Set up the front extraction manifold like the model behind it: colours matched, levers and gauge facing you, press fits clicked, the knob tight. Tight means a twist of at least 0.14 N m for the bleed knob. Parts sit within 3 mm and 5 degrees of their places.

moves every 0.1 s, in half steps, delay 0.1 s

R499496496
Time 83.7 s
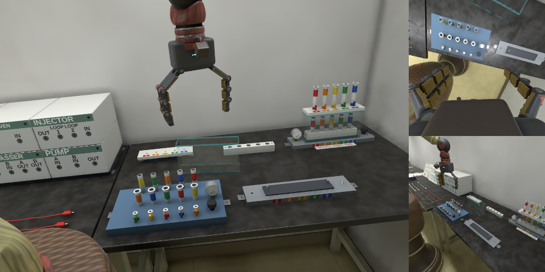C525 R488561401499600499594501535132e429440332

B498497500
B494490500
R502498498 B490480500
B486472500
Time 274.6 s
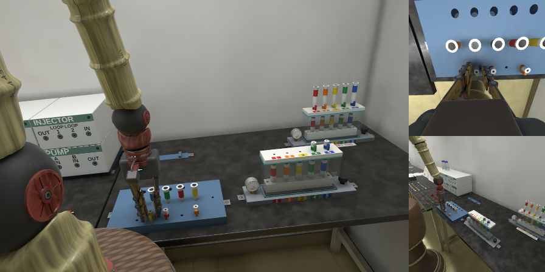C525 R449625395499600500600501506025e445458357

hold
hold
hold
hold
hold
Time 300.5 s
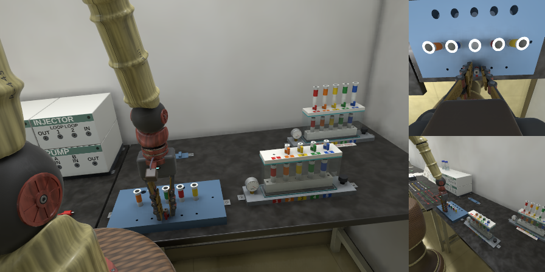C525 R459625395499600499600501506015e451459357

hold
hold
hold
hold
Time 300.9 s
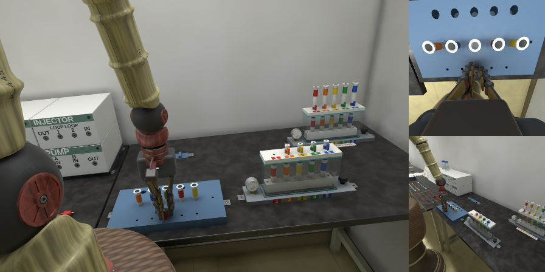C525 R459625395499600499600501506012e451459357

hold
R500482498
R500462498
R506436499
R514420502
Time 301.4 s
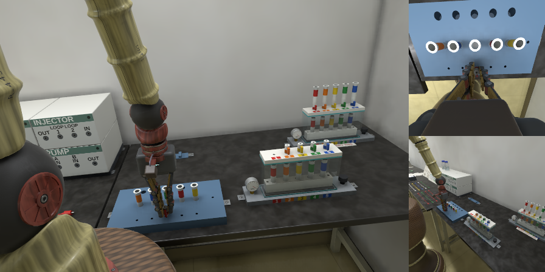C525 R460620395499600499600501506012e449454352

R538420510
R562432516
R581450523
R594460527
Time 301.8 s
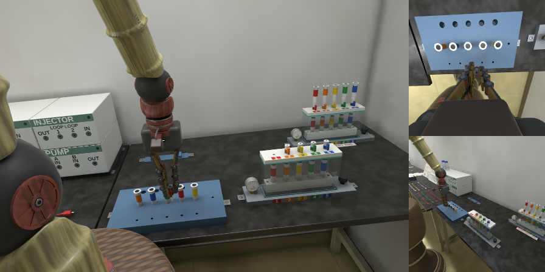C525 R469605398498600500600502506012e452448344

R598464528
R598464526
R595464524
R595464524502500498500
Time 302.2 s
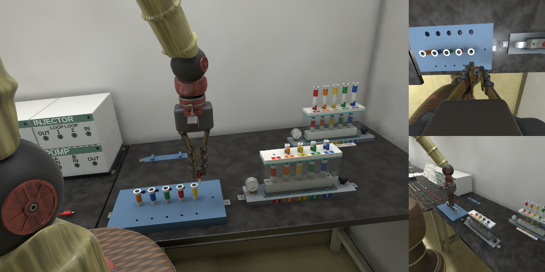C525 R490597405498600499600502506012e460449345

R596462526
R596464526
R596464526
R594464527
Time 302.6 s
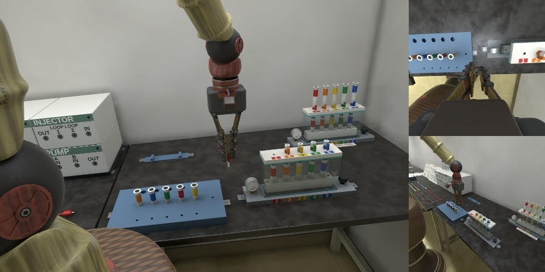C525 R510590411498600500600502506011e468451348

R592462525
R589464523
R578474519
R564488516
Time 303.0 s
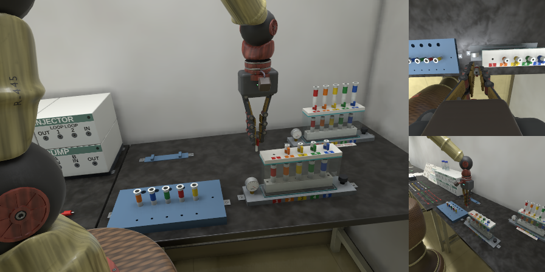C525 R530583417498600500600502506011e477454351

R542510511
R525526506
R510528500
R504518499
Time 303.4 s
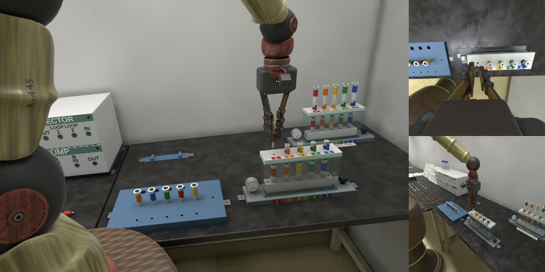C525 R539587420498600500600502506011e482459355

R500506498
hold
hold
hold
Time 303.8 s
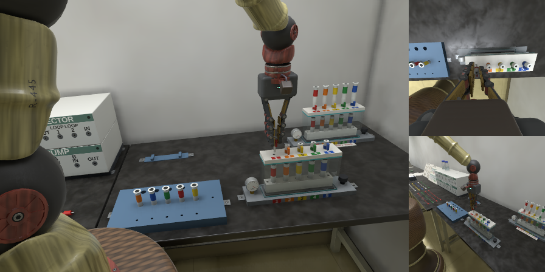C525 R539589420499600500600501506011e482459355

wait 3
R497500496500502498500
R495504497
R495506497
R498506498
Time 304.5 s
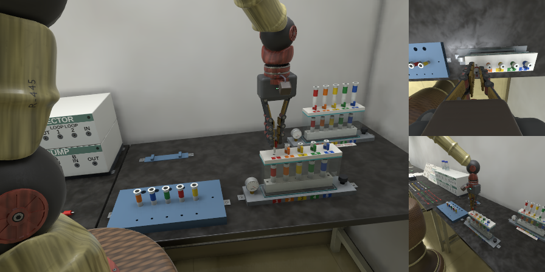C525 R539590420499600500600501505011e482459356

R500506498
R500506498
hold
R497498496
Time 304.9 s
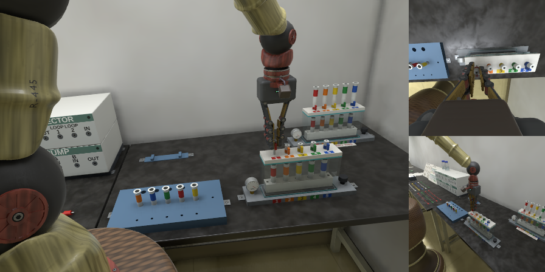C525 R539592420499600500600501505011e483460356

hold
hold
hold
R500500498
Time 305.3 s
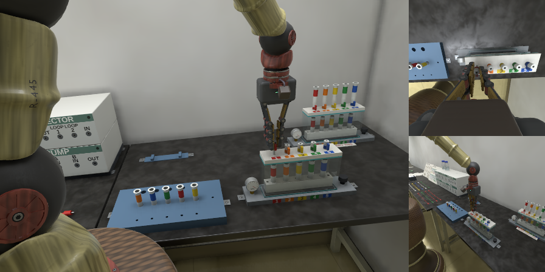C525 R539592420499600500600501505011e483460356

R500506498
R499508496
R497508496
R497506496
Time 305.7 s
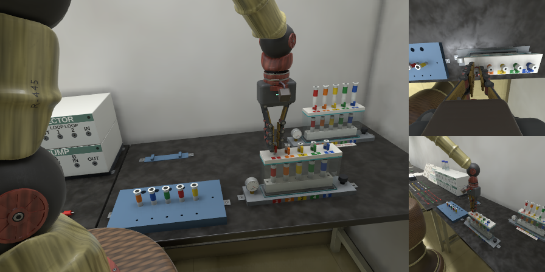C525 R539594420499600500600501505011e483461357

R498506498
R500506498
R500508498
R499508496
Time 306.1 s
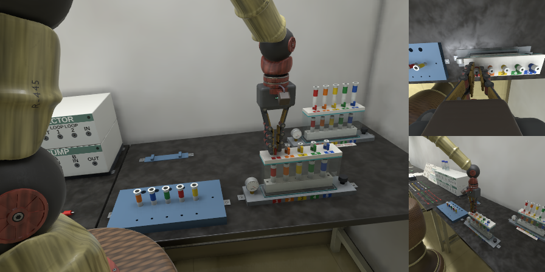C525 R539596420499600500600501505011e484462358

R497508496
R497512496
R497516496
R497518496
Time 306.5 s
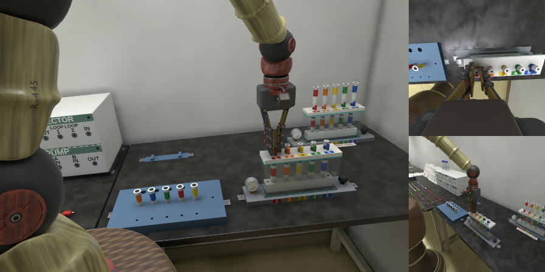C525 R539596420500600500600500505011e484462358

hold
hold
R500506498
R500498498
R500496498
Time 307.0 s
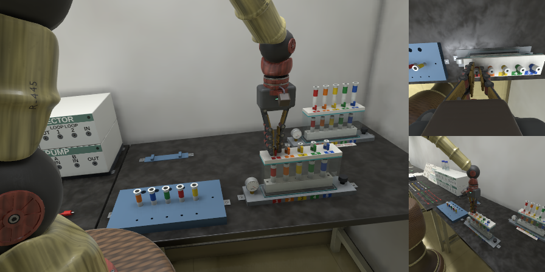C525 R539596420499600500600501505011e484463358

R497496496502500500510
hold
R497496494500500500500
R497496496
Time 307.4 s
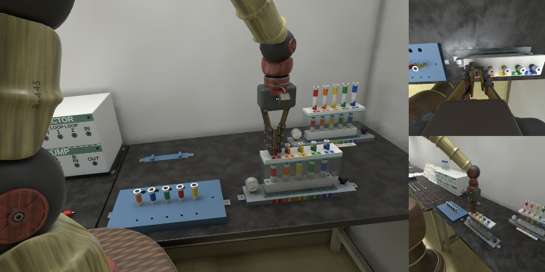C525 R539596420499600500600501505011e484462358

hold
hold
hold
hold
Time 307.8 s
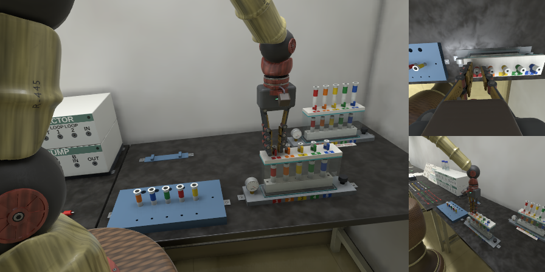C525 R539596420499600500600501505022e484462358

R500482498
R497464496
R493446497
R485442494
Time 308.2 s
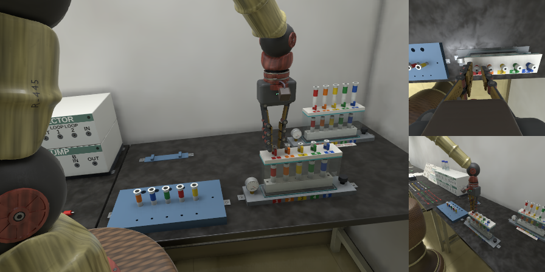C525 R539590420499600500600501505022e482459356

R479454495500504500500
R473476495500508500513
R469492497500516500500
R465500496500524500500
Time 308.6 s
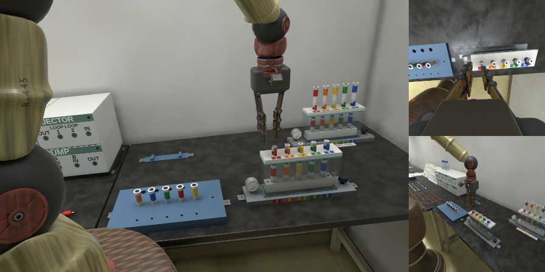C525 R533584420500600500600500499022e477455353

R450506492500532502500
R434512491500534502500
R425516488500536500500
R423516491500536500500
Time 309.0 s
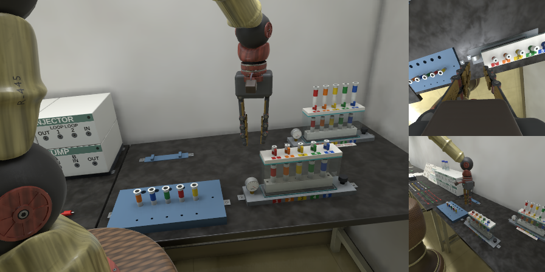C525 R520587418500600500597500474035e471453351

R423516491500536502500
R425516490500538502500
R425516490500538502500
R423516489500536502500
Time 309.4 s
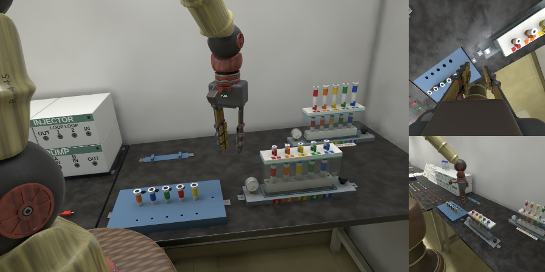C525 R504591417500600500585500448035e464451350

R423516489500536502500
R425516490500536502500
R423518491500536502500
R424516493500536500500
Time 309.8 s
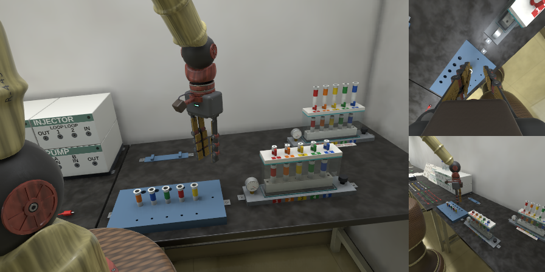C525 R488596415500600500568500427035e458450349

R423516491500536502500
R425516488500538502500
R425516490502538502500
R425516490502536502500
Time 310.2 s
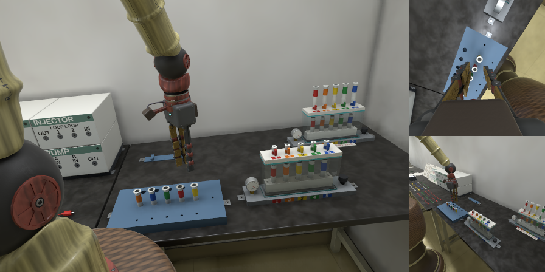C525 R471600413500600500545500411035e451450349

R425516490500536502500
R425516490500536502500
R432514493500532502500
R442512492500528502500
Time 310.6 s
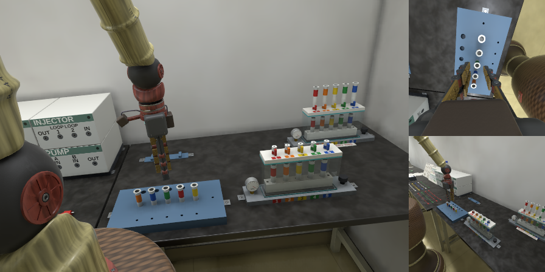C525 R456604412501600500520500402035e445450350

R458508493500524502500
R475506494502518502500
R483512497500510502500
R483522497500504502500
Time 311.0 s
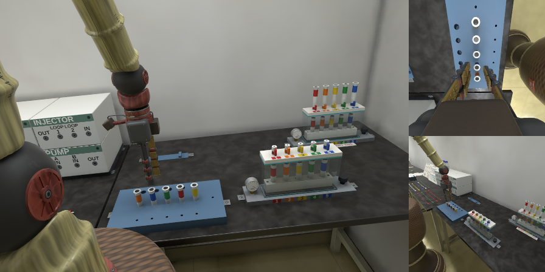C525 R449607411501600500507500400035e442451351

R489524498
R498518498
R500506498
hold
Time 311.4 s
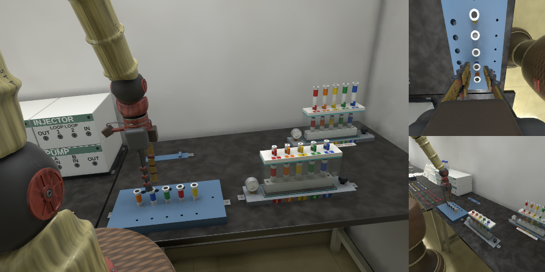C525 R448611411500600500506500400035e442453354

hold
hold
hold
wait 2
R502512498
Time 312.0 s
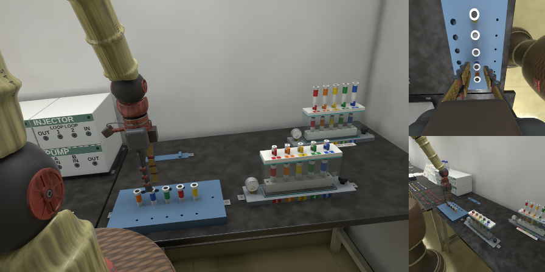C525 R448611411500600500506500400035e442453354

R504526497
R502536498
R500538500
R500532498
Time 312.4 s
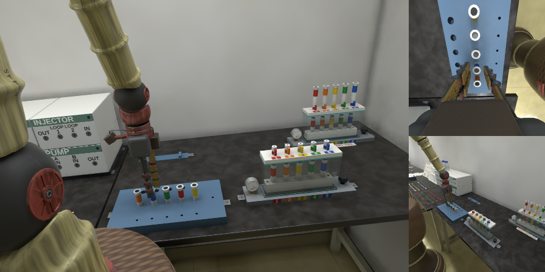C525 R448619411500600500506500400035e443457360

R500520498
R500506498
R499500496
hold
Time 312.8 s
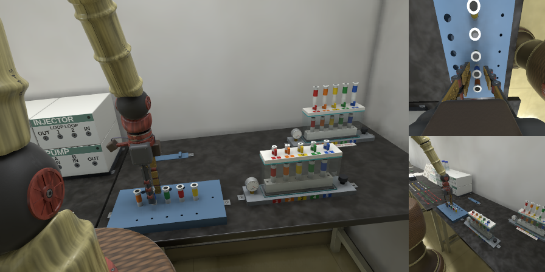C525 R448622411500600500506500400035e443459362

R500496498500500500472
hold
hold
hold
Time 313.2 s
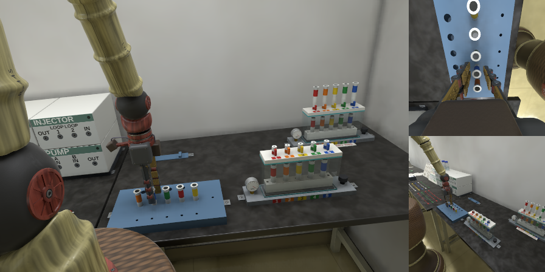C525 R448622411500600500506500400034e443459362

hold
hold
hold
hold
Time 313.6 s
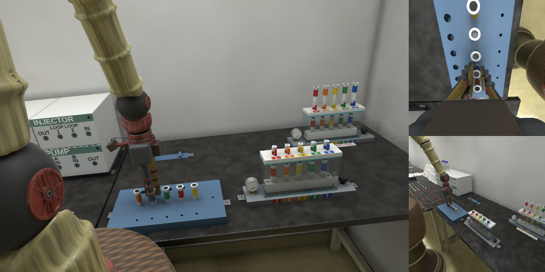C525 R448622411500600500506500400014e443459362

hold
hold
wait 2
R500482498
R500462498
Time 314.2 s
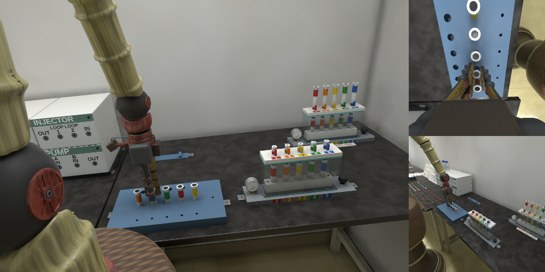C525 R448621411500600500506500400014e443459361

R502430498
R506408497
R524398498
R545404500
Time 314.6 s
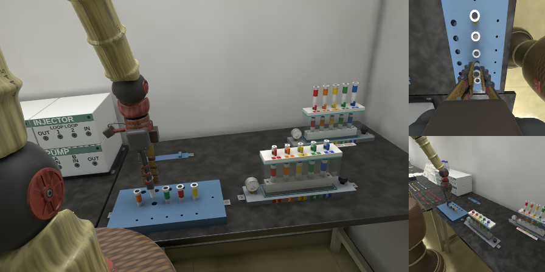C525 R449606411500600501506501400014e443449348

R570422504
R588442507
R601458507
R607468506
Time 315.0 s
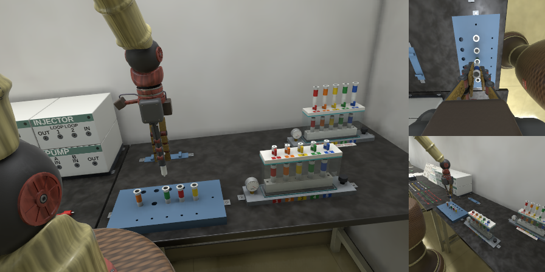C525 R465591412499600501506501400014e448445342

R609472506
R609472506
R607472506
R607470506
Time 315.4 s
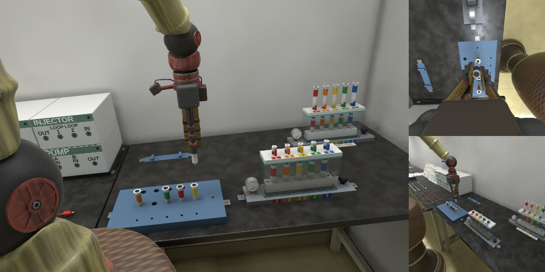C525 R488585414498600501506501400014e456446343

R607472506499500496500
R607472506
R607472506
R607472506
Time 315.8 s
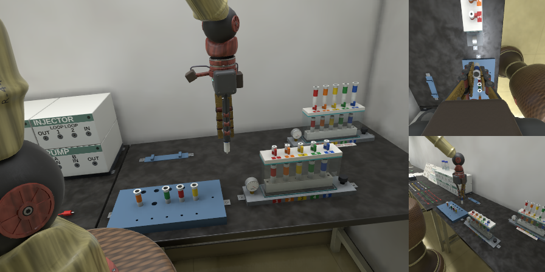C525 R511579416499600500506500400014e466448346

R606472504
R604472505
R605472506
R605472506
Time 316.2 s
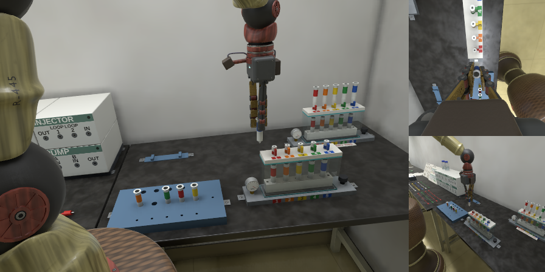C525 R534574418499600500506500400014e477452350

R605472506
R604472505
R602472505
R598476506
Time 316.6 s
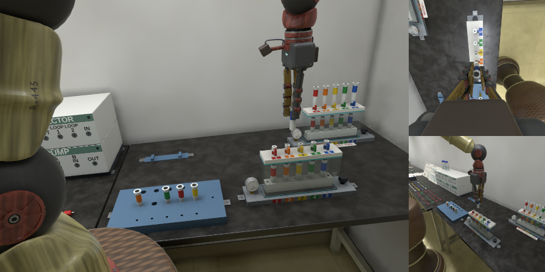C525 R557569420499600500506500400014e489459354

R586494506
R569516502
R545538500
R524546498
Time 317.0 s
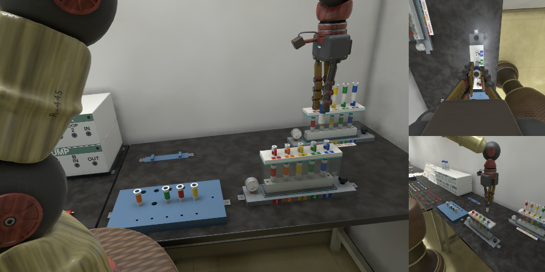C525 R575570422499600500506500400014e499468357

R508538499
R500520498
R495508497
hold
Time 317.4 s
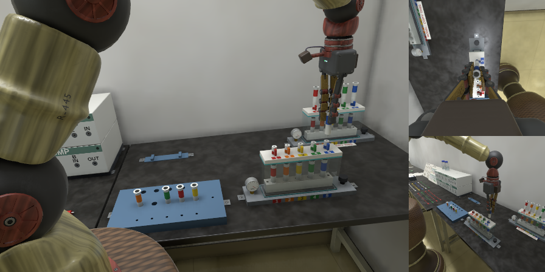C525 R577577422500600500506500400014e501470358

hold
R500496498
hold
hold
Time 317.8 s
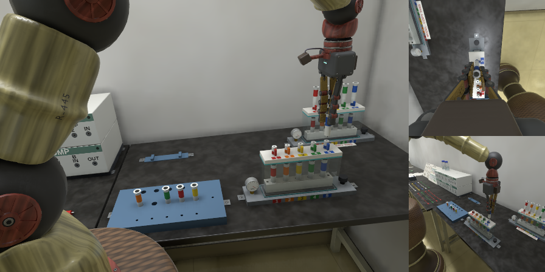C525 R577578422500600500506500400014e501471359

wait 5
R497498496
R499502496502500500500
R499506496
R497506496
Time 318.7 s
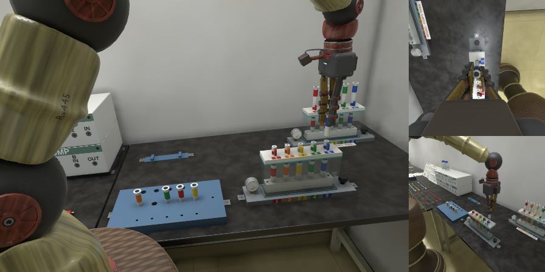C525 R577579422500600501506501400014e501471358

R497506496
R499506496
R499506496
R499506496
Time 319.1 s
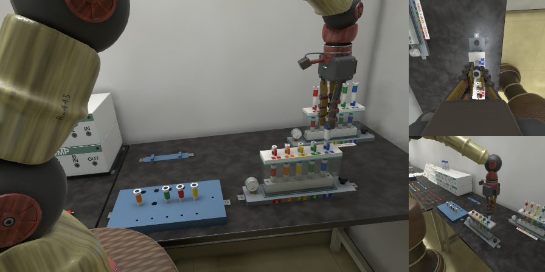C525 R577581422500600501506501400014e501471359

R497508496
R497512496
R500516498
R500518498
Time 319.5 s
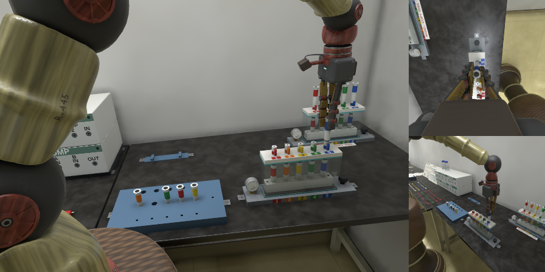C525 R577581422500600501506501400014e502472359

R499520496
R497518496
R497518496
hold
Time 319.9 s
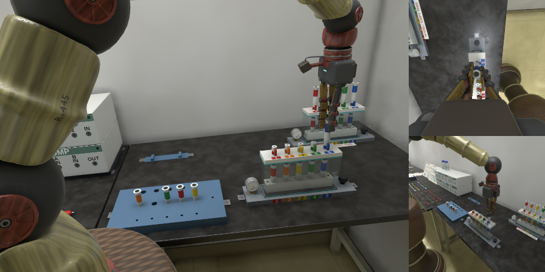C525 R577582422500600501506501400014e502473359

R500498498
hold
hold
hold
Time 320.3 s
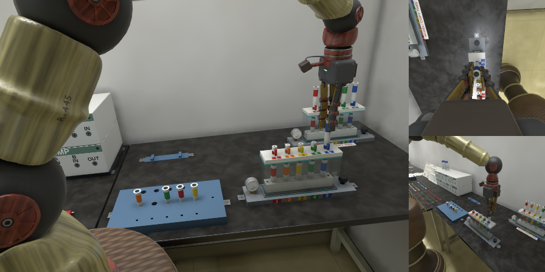C525 R577582422499600501506501400014e502473359

hold
R497498496
hold
R495498495
R495498495502500500521
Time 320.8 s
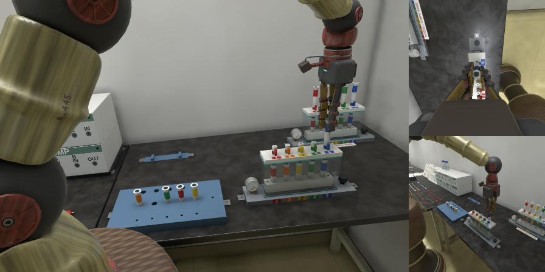C525 R577582422500600501506501400014e502472359

hold
R497498496
hold
hold
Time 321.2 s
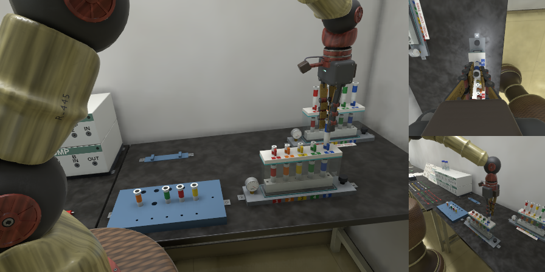C525 R577583422500600502506502400017e502472359

hold
hold
hold
hold
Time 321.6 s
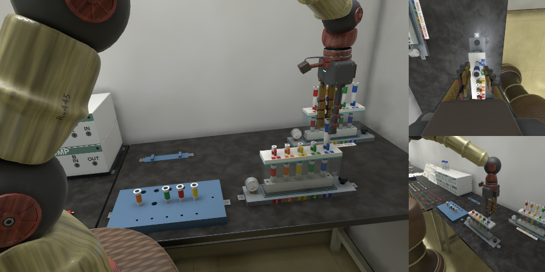C525 R577583422500600502506502400035e502472359

hold
R500480498
R497462496
R495440497500500500500
R489430496
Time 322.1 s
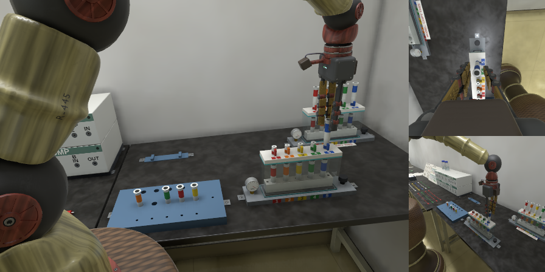C525 R577578422500600502506502400035e500469357

R473444495
R452472494
R428500492
R409518491
